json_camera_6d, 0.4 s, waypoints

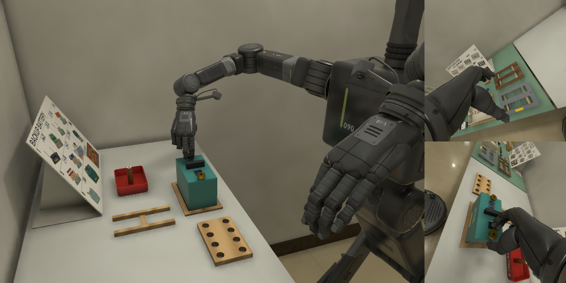R -73 37 1115, 0 90 43, -3 43 -90, 33, tips 16 23 125, 24 71 125, 6 70 125, -10 40 66, -21 39 59. L 185 93 479, 1 91 42, 91 -18 38, 96, tips 15 12 123, 21 -106 124, 4 -106 125, -13 -107 122, -28 -104 102. Base. Camera 627, 0 -91 -42
{"right": {"position": [-0.073, 0.037, 1.115], "rotation": [1.000, 0.012, -0.029, -0.032, 0.426, -0.904], "gripper": 0.033, "thumb": [0.016, 0.023, 0.125], "index": [0.024, 0.071, 0.125], "middle": [0.006, 0.070, 0.125], "ring": [-0.010, 0.040, 0.066], "little": [-0.021, 0.039, 0.059]}, "left": {"position": [0.185, 0.093, 0.479], "rotation": [-0.423, -0.377, 0.824, 0.906, -0.182, 0.382], "gripper": 0.096, "thumb": [0.015, 0.012, 0.123], "index": [0.021, -0.106, 0.124], "middle": [0.004, -0.106, 0.125], "ring": [-0.013, -0.107, 0.122], "little": [-0.028, -0.104, 0.102]}, "base": [0.000, 0.000, 0.000]}

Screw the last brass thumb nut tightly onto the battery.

{"right": {"position": [-0.073, 0.038, 1.114], "rotation": [0.641, -0.327, 0.695, 0.767, 0.268, -0.582], "gripper": 0.033, "thumb": [0.015, 0.022, 0.125], "index": [0.024, 0.071, 0.125], "middle": [0.006, 0.070, 0.125], "ring": [-0.010, 0.040, 0.066], "little": [-0.021, 0.039, 0.059]}, "left": {"position": [0.184, 0.094, 0.478], "rotation": [-0.423, -0.378, 0.824, 0.906, -0.183, 0.382], "gripper": 0.096, "thumb": [0.015, 0.012, 0.123], "index": [0.021, -0.106, 0.124], "middle": [0.004, -0.106, 0.125], "ring": [-0.013, -0.107, 0.122], "little": [-0.028, -0.104, 0.102]}, "base": [0.000, 0.000, 0.000]}
